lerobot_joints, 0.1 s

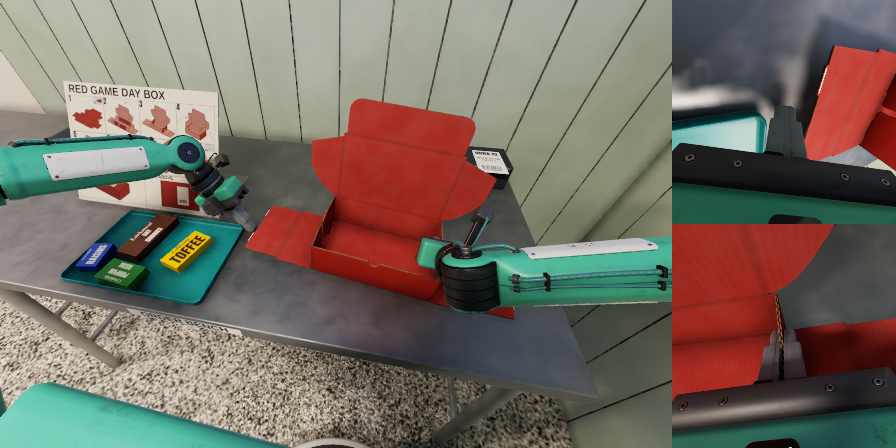R joints 94 37 -113 130 21 -83 111, 575 -115 51, 84 2 -54, -2 -100 -8, 2. L joints 105 65 -119 100 122 -59 19, 567 323 23, 1 -50 -86, -4 -86 50, 0. Torso joints 485. Base. Head 12 44. Camera 134 18 500, 70 15 -70, 21 -98 0
{"right_j1.pos": 93.9, "right_j2.pos": 36.5, "right_j3.pos": -112.6, "right_j4.pos": 129.5, "right_j5.pos": 21.1, "right_j6.pos": -82.5, "right_j7.pos": 111.4, "right_grip.pos": 2, "left_j1.pos": 105.0, "left_j2.pos": 64.9, "left_j3.pos": -118.5, "left_j4.pos": 100.2, "left_j5.pos": 122.3, "left_j6.pos": -59.3, "left_j7.pos": 19.3, "left_grip.pos": 0, "t1.pos": 484.8, "forward.pos": 0.0, "left.pos": 0.0, "turn_left.pos": 0.0, "pan.pos": 11.9, "tilt.pos": 44.0}

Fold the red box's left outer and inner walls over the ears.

{"right_j1.pos": 92.8, "right_j2.pos": 36.2, "right_j3.pos": -113.7, "right_j4.pos": 129.7, "right_j5.pos": 17.5, "right_j6.pos": -83.6, "right_j7.pos": 112.7, "right_grip.pos": 0, "left_j1.pos": 104.4, "left_j2.pos": 63.6, "left_j3.pos": -117.9, "left_j4.pos": 101.8, "left_j5.pos": 122.4, "left_j6.pos": -56.9, "left_j7.pos": 21.3, "left_grip.pos": 0, "t1.pos": 485.3, "forward.pos": 0.0, "left.pos": 0.0, "turn_left.pos": 0.0, "pan.pos": 12.0, "tilt.pos": 44.0}
